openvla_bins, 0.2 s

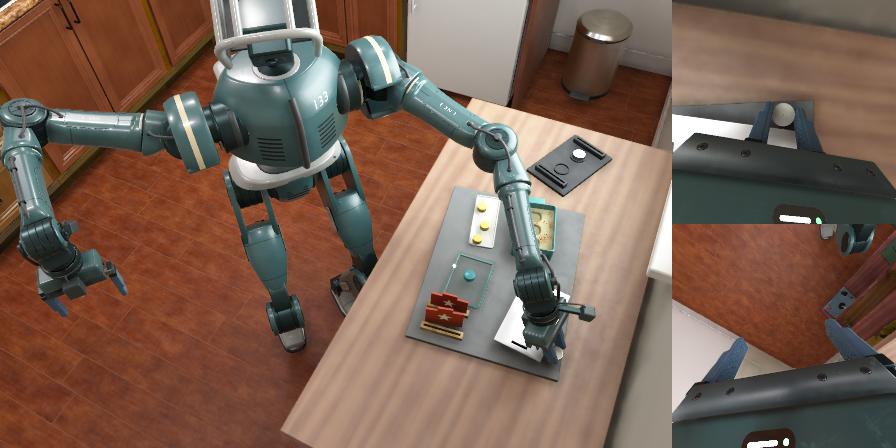R -489 152 1183, 8 60 79, 93 -34 17, 110. L 464 268 1239, 41 72 55, -57 68 -46, 30. Base. Camera 1221, -8 -60 -79

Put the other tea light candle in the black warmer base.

128 128 128 128 128 128 255 128 111 115 127 124 122 61 128 128 128
